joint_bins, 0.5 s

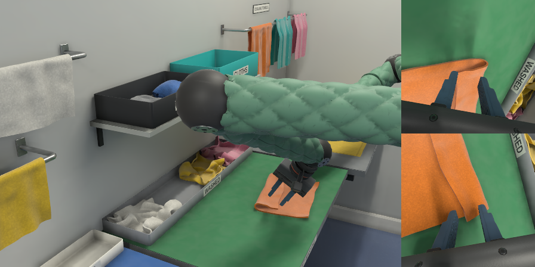R joints 73 67 -99 135 44 -45 166, 588 -189 54, 43 44 -79, 88 0 48, 34. L joints 99 31 -127 138 38 -72 31, 547 47 59, 51 -9 -86, 86 0 51, 34. Torso joints 652. Base. Camera 207 1148 684, 46 -82 -34, -88 -48 -1

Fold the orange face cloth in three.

145 120 126 134 175 78 126 78 138 128 135 126 183 146 108 79 128 128 128 128
